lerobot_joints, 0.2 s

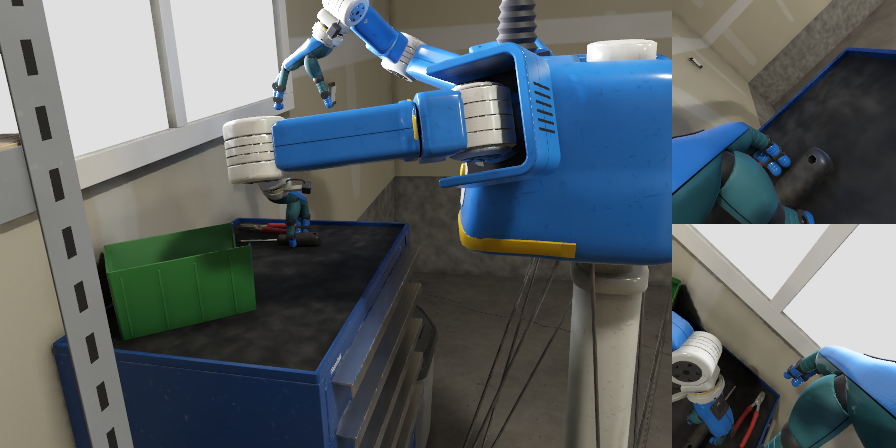R joints 85 61 -43 121 -103 104 -107, 498 -112 319, 0 0 -100, 100 0 0, 96, tips 15 -12 123, 21 106 124, 4 106 125. L joints 81 35 -85 90 102 -40 -24, 527 -86 22, 0 0 -100, -6 100 0, 55, tips 15 -12 124, 21 -82 126, 4 -82 126. Torso joints 688. Camera -3 1090 461, 33 -89 -31, -94 -33 -7
{"right_j1.pos": 85.5, "right_j2.pos": 61.3, "right_j3.pos": -43.5, "right_j4.pos": 121.3, "right_j5.pos": -103.2, "right_j6.pos": 103.5, "right_j7.pos": -106.9, "right_grip.pos": 100, "right_thumb_x.pos": 15.0, "right_thumb_y.pos": -12.0, "right_thumb_z.pos": 123.1, "right_index_x.pos": 21.2, "right_index_y.pos": 105.6, "right_index_z.pos": 124.3, "right_middle_x.pos": 4.0, "right_middle_y.pos": 106.3, "right_middle_z.pos": 125.3, "left_j1.pos": 81.0, "left_j2.pos": 35.3, "left_j3.pos": -85.4, "left_j4.pos": 89.6, "left_j5.pos": 102.0, "left_j6.pos": -40.5, "left_j7.pos": -24.2, "left_grip.pos": 58, "left_thumb_x.pos": 15.3, "left_thumb_y.pos": -11.6, "left_thumb_z.pos": 124.3, "left_index_x.pos": 21.4, "left_index_y.pos": -81.7, "left_index_z.pos": 125.7, "left_middle_x.pos": 3.6, "left_middle_y.pos": -82.2, "left_middle_z.pos": 125.8, "t1.pos": 687.9}

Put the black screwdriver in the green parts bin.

{"right_j1.pos": 85.5, "right_j2.pos": 61.3, "right_j3.pos": -43.5, "right_j4.pos": 121.3, "right_j5.pos": -103.2, "right_j6.pos": 103.5, "right_j7.pos": -106.9, "right_grip.pos": 100, "right_thumb_x.pos": 15.0, "right_thumb_y.pos": -12.0, "right_thumb_z.pos": 123.1, "right_index_x.pos": 21.2, "right_index_y.pos": 105.6, "right_index_z.pos": 124.3, "right_middle_x.pos": 4.0, "right_middle_y.pos": 106.3, "right_middle_z.pos": 125.3, "left_j1.pos": 81.0, "left_j2.pos": 35.3, "left_j3.pos": -85.4, "left_j4.pos": 89.5, "left_j5.pos": 101.9, "left_j6.pos": -40.5, "left_j7.pos": -24.2, "left_grip.pos": 58, "left_thumb_x.pos": 15.3, "left_thumb_y.pos": -11.4, "left_thumb_z.pos": 124.3, "left_index_x.pos": 21.3, "left_index_y.pos": -81.9, "left_index_z.pos": 125.7, "left_middle_x.pos": 3.6, "left_middle_y.pos": -82.3, "left_middle_z.pos": 125.8, "t1.pos": 687.9}
